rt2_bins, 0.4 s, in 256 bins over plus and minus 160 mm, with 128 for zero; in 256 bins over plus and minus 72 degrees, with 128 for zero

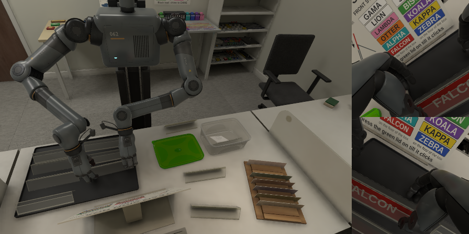R 505 -216 35, -30 17 -94, 95 11 -28, 42, tips 17 18 124, 26 76 125, 6 76 124, -13 40 67. L 503 -65 65, -3 0 -100, -99 -13 3, 52, tips 18 3 124, 25 -66 125, 6 -65 125, -14 -64 121. Base. Camera 1024 0 814, -71 20 -68, 21 98 7

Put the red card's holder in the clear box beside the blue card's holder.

0 128 128 128 128 128 128 153 128 131 128 128 126 128 128 126 128 128 128 128 128 128 128 128 128 128 97 127 134 126 128 131 128 128 129 128 128 128 128 128 128 128
